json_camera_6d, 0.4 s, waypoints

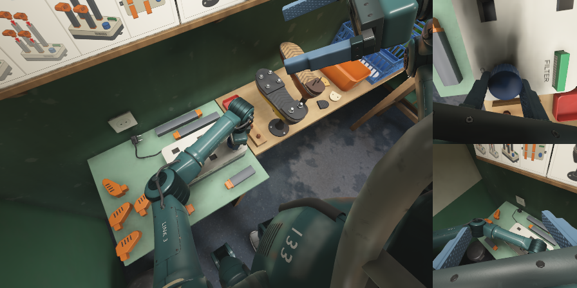R 111 -157 301, -86 13 49, 13 -88 46, 110. L 67 -11 791, -2 42 91, -18 -90 41, 45. Base. Camera 797, 2 -43 -90
{"right": {"position": [0.111, -0.157, 0.301], "rotation": [-0.492, -0.456, -0.742, 0.128, -0.880, 0.457], "gripper": 0.110}, "left": {"position": [0.067, -0.011, 0.791], "rotation": [-0.984, 0.151, -0.092, -0.175, -0.897, 0.406], "gripper": 0.045}, "base": [0.000, 0.000, 0.000]}

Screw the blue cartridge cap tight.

{"right": {"position": [0.111, -0.158, 0.301], "rotation": [-0.492, -0.457, -0.741, 0.128, -0.880, 0.458], "gripper": 0.110}, "left": {"position": [0.066, -0.011, 0.793], "rotation": [-0.839, -0.503, 0.206, 0.543, -0.759, 0.358], "gripper": 0.032}, "base": [0.000, 0.000, 0.000]}
